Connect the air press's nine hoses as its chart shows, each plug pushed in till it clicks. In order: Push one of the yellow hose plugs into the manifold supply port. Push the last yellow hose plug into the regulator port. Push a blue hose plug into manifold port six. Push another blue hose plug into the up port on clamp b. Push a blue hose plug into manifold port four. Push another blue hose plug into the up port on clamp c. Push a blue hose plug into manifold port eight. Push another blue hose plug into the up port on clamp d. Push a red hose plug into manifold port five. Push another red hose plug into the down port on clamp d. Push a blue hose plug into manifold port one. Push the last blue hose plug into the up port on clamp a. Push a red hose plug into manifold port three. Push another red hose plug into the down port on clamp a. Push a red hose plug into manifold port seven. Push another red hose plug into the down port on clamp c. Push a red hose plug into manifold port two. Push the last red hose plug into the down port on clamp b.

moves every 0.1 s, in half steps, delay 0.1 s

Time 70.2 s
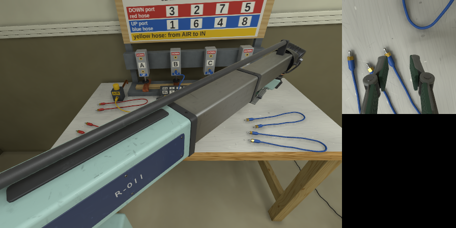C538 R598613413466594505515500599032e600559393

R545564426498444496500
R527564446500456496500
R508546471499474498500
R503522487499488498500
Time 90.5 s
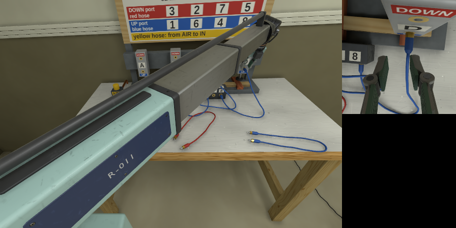C538 R595589463493591541598500518032e583538421

R397530386497430499500
R397540384496428500500
R397542384495428498500
R395540385496430497500
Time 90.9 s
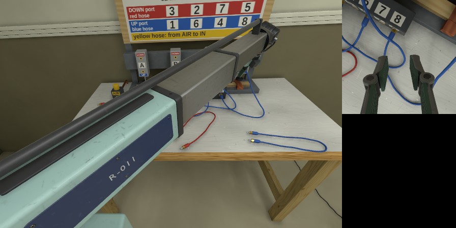C538 R577595442477592532581499558032e573543405

R396542387496430497500
R396542387496428497500
R397542386496428497500
R397540384496428497500
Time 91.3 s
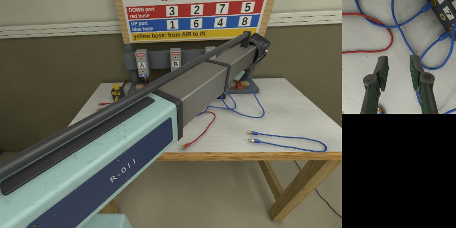C538 R560601424469593521553499585032e563548395

R398540383496430497500
R398542383496430497500
R397542386499430498500
R397540386499428498500
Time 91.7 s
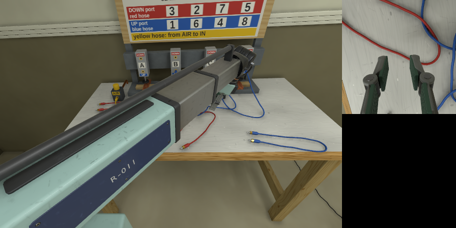C538 R539610400465594502506500600032e543556380

R398542388500428496500
R401548389500428496500
R410554402501436497500
R427562423499450498500
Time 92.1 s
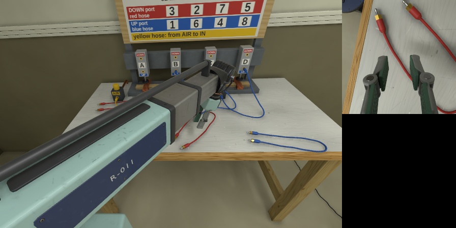C538 R521618380469594488462499593032e523562367

R453552452499466498500
R478532478
R494512492
hold
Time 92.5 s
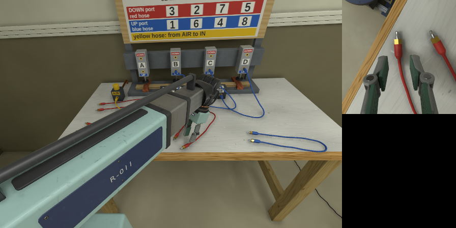C538 R515625374472595483449500586032e516568363

hold
hold
R491518496500498500500
R484536490500496500500
R481546489
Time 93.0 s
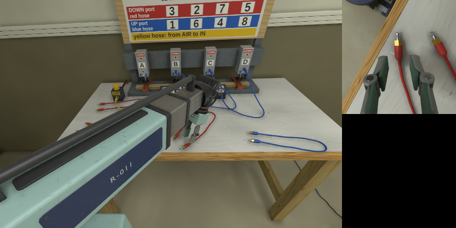C538 R513628373472595483448500585032e515571363

R487542491
R494532496
R497520499
hold
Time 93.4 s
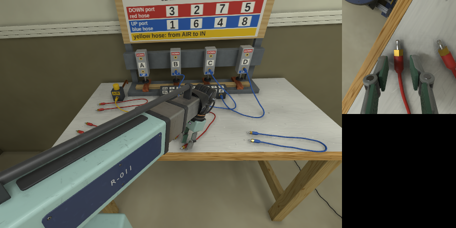C538 R512635372473595483447500585032e513576362

R500504500500500500468
hold
hold
hold
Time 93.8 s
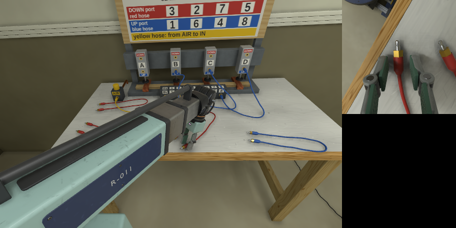C538 R512635372473595483447500585027e513576362

hold
hold
hold
hold
R501472502500508500500
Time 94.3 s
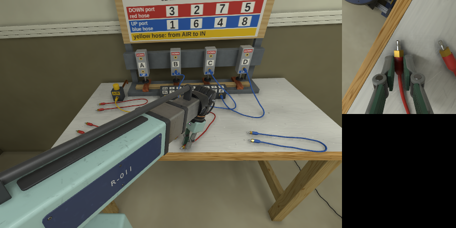C538 R512635372473595483447500585013e513576362

R500444504500520500500
R505422515500538500500
R511418530500552500500
R523430554501562502500
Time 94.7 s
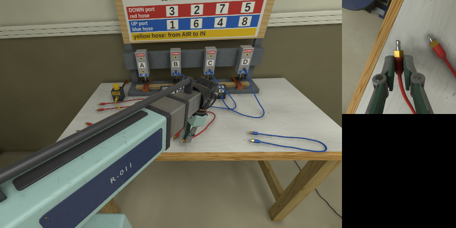C538 R512623375470595489465500594013e515566361

R531446570501566502500
R538466584501568502500
R539480590500568500500
R538488593500568500500
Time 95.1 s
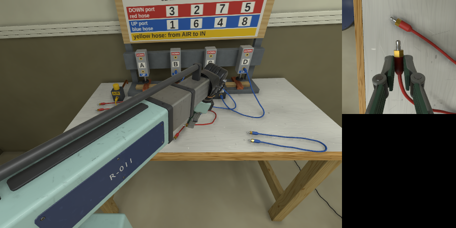C538 R519615389468595502507500600013e522560368

R538492593500568500500
R540492592500568500500
R543494593502568499500
R543494593502568499500
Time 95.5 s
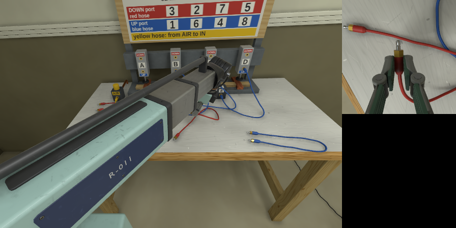C538 R526614406471595515548501588013e527559377

R541494594502568499500
R538494593500568500500
R536494594500568500500
R532496594500568500500
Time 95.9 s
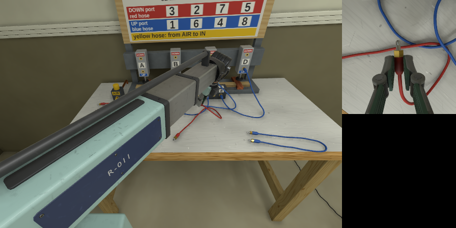C538 R533613423480595525580500560013e530558388

R526498596502568499500
R520504597502568499500
R513514597502566499500
R508538588500560500500
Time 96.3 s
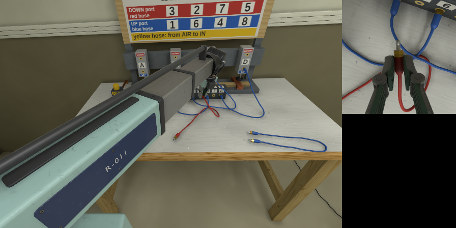C538 R537614440493595531598500522013e528559401

R504562574500552500500
R503578550500534500500
R501578529502518499500
R501552511
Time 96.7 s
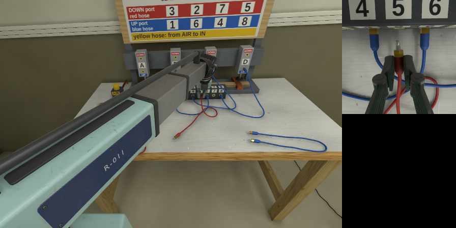C538 R538626451501595532600500497013e525569411

hold
R499506498
hold
hold
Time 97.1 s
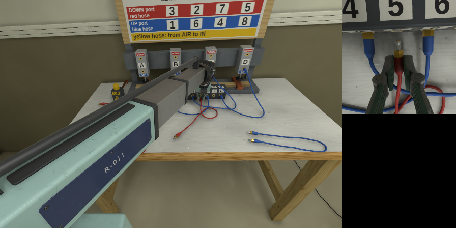C538 R538629451501595533600500496013e525572411

R502500508
R503500519498498501500
R501500524
R501502524
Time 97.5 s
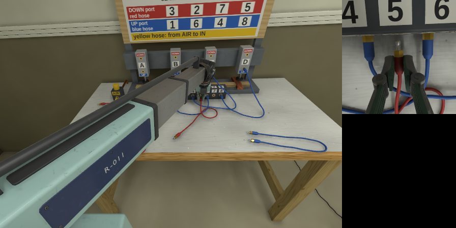C538 R538630454501595532600500497013e526572414

R500500522
R501500524
R501500529
R501500529
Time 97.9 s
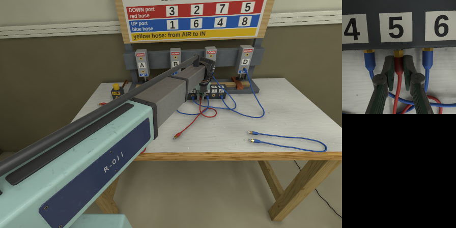C538 R538629457501595531600500497013e526572417

R502502526
R501502520
R501502506
R500502500
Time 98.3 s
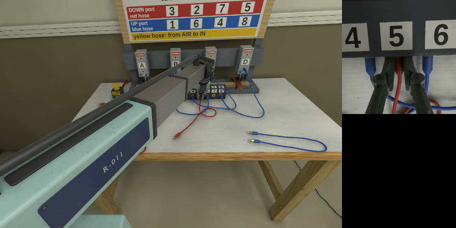C538 R538629458501595531600500497013e526572419

R501502497
hold
hold
hold
R500500500500500500514
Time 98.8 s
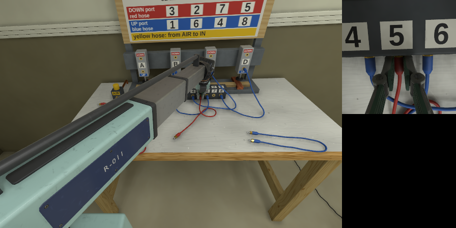C538 R538630458501595532600500497013e526573418

hold
hold
hold
R499496498
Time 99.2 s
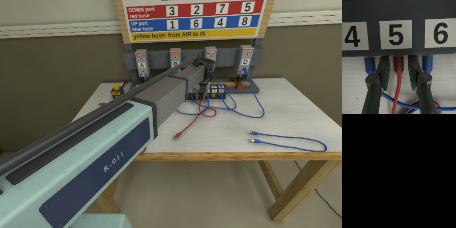C538 R538630458501595532600500497027e526573418

R497476490500494500500
R495454478500486500505
R489442461503468501500
R481448449503450501500
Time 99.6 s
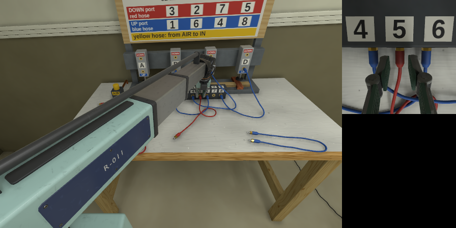C538 R538624455499595532600500503029e526569416

R475464441503436501500
R471474438503432501500
R467486436504430503500
R467494434504430503500
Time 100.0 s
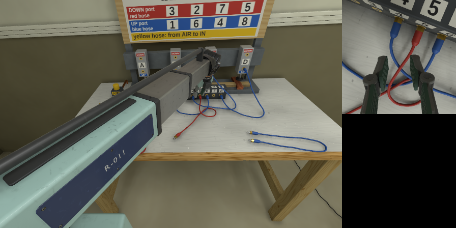C538 R533618445486594531591500540032e528563407

R466500432504430503500
R466502432501428502500
R464502433501428502500
R467502434501430502500
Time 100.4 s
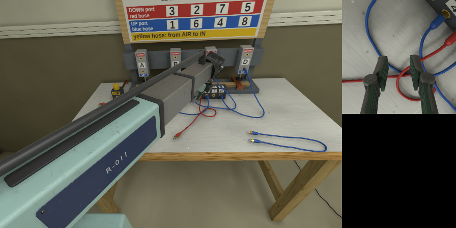C538 R527617432473593523565500576032e529562399

R466502432502430504500
R466502432500430504500
R466502432500430504500
R467504434499430503500
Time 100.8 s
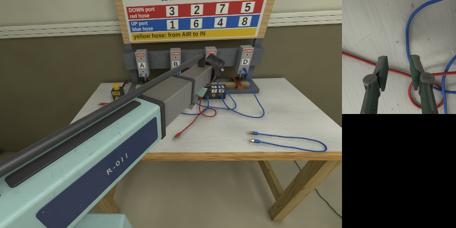C538 R520618419463592508521500598032e527563393

R466504432499428503500
R466504432499428503500
R467504431500430504500
R467506434500430504500
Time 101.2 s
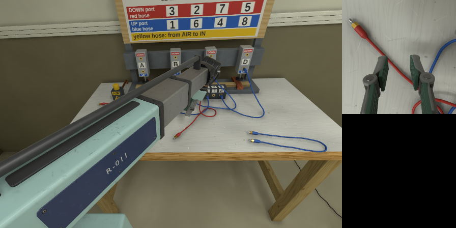C538 R514619408461592493481500598032e524564391

R467512434497430504500
R468518438496430502500
R472528445496438502500
R476534456498448501500
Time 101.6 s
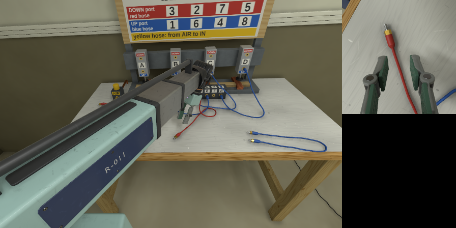C538 R508622395467591474438500578032e514567388

R485528474498468501500
R493514490500484500500
hold
hold
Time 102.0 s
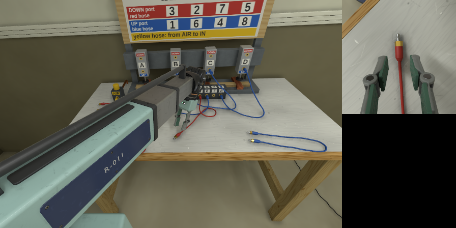C538 R506625391471591469427500568032e510570387

R500500500
R499504498
R492518488
R484534481500498500500
R483542480
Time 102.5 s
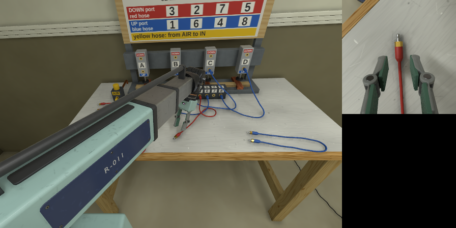C538 R505627390471591469427500568032e509573386

R486542485
R494532492
R496520497
R499510498
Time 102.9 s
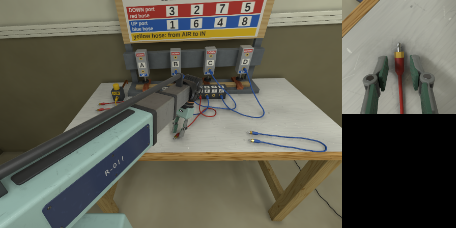C538 R502634388472591469426500568032e507577384

R500504500500500500468
R500502500
hold
hold
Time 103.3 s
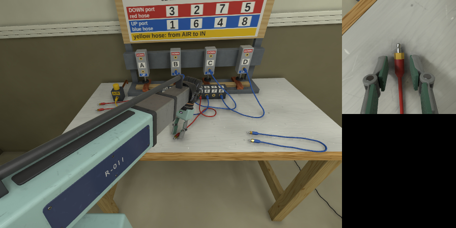C538 R502635388472591469426500567032e507578384

hold
hold
hold
hold
R500470500500506500500
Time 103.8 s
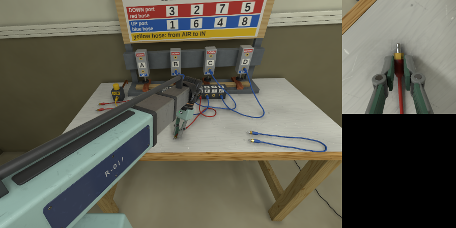C538 R502635388472591469426500568014e507578384

R501438502500516500500
R510402506500534500500
R523384515500552500500
R547384530499564503500
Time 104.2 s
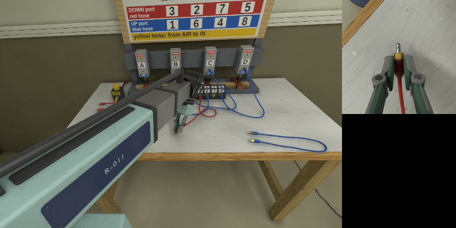C538 R503623389468591473436500577014e511566382

R573398546499568503500
R595422559499570503500
R609442568500570500500
R617454571500570500500
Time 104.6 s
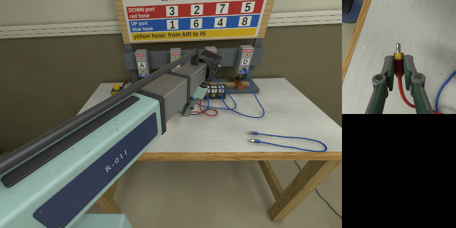C538 R517605397459590488473500596014e528553383

R619458572500570500500
R619460572500570500500
R618460573500570500500
R618460573502570499500
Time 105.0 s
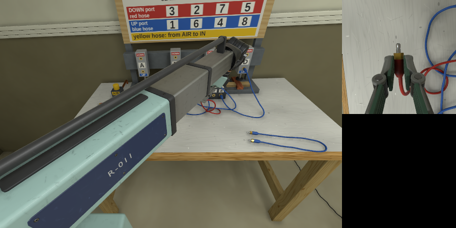C538 R538598410458590507517501599014e548546388

R619460572499570498500
R618460573499570498500
R619458572500570500500
R618460570502570499500
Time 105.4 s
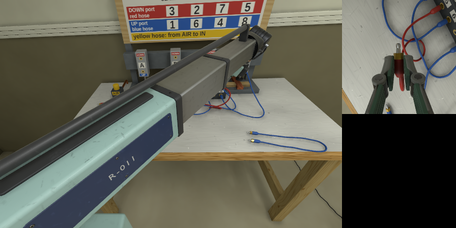C538 R557591422464591522553501585014e561541391

R618460570502570499500
R618460570501570497500
R618460573499570498500
R614462579500570500500
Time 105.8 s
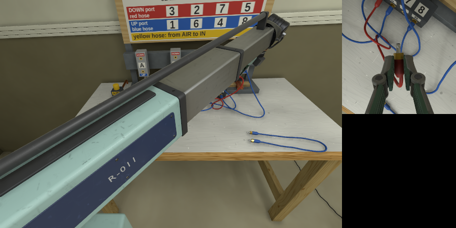C538 R581583436479591536587501549014e577533399

R604466591500568500500
R586474609502562499500
R564482622501554497500
R539492617501538497500
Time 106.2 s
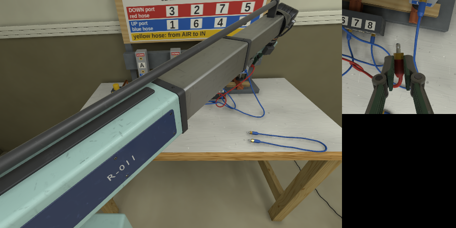C538 R598578451493591541599501514014e585529409

R518498598
R506502560500508500500
R502500526
hold
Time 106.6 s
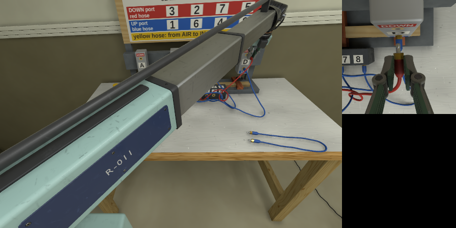C538 R603577469501591542600500497014e586528427

hold
R498500501
hold
hold
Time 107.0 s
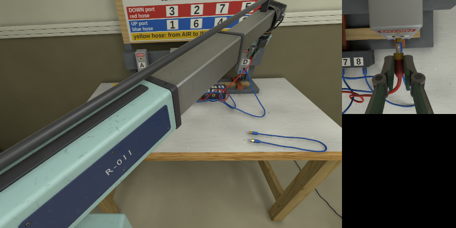C538 R603577470501591542600500497014e586528427

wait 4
R501500511
R501500520
R501500524
R501500524
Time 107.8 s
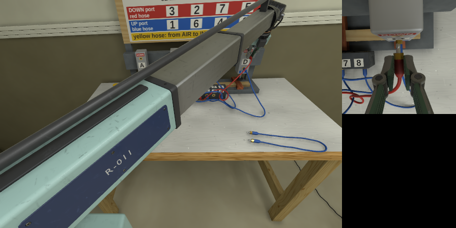C538 R603577471501591542600500497014e586528429

R500500522
R501500524
R500500527
R501500529
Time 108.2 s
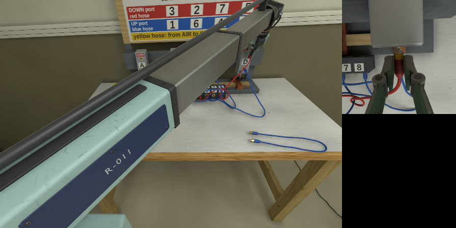C538 R603577475501591542600500497014e587528433

R502500526
R501500520
R501500506
R502500499
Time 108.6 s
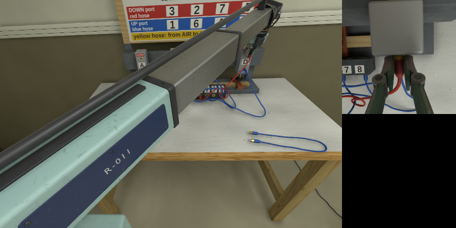C538 R603577477501591540600501497013e587527435

R501500497
hold
R500500500502498499500
hold
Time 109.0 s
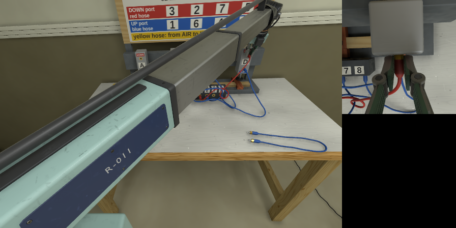C538 R603577477501591542600500497014e587528434

hold
R500500500500500500514
hold
hold
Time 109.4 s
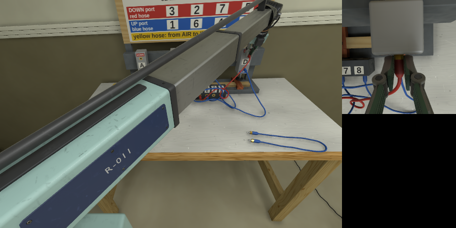C538 R603577477501591542600500497020e587528434

hold
R498496496
R499474485500496500500
R499450462500490500504
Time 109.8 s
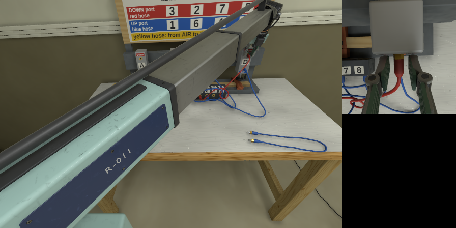C538 R603576476501591542600500498028e586527433

R497444423498476501500
R494460386497462499500
R492498365496450500500
R493534358496444500500
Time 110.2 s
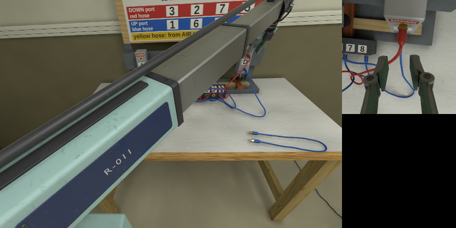C538 R602568458493591540598500518032e589520418

R492564361496442500500
R492580365496442500500
R490590370496444497500
R490596375496444497500
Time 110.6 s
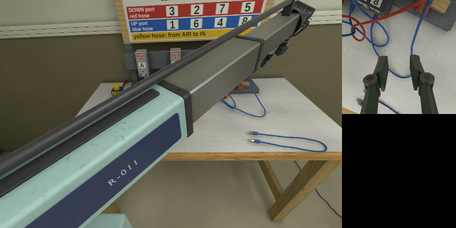C538 R601582433480592533586500552032e594531398

R491598377496444497500
R493598376495442498500
R492596374496442497500
R493596376496442496500
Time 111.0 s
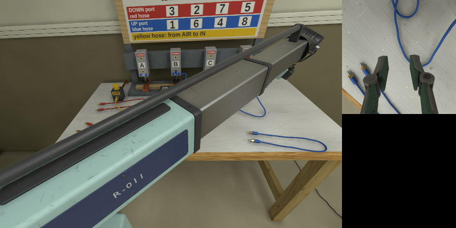C538 R599599411472593522562500579032e596547383

R490600378497444495500
R490602386498446496500
R484600412498452496500
R484590441496464497500
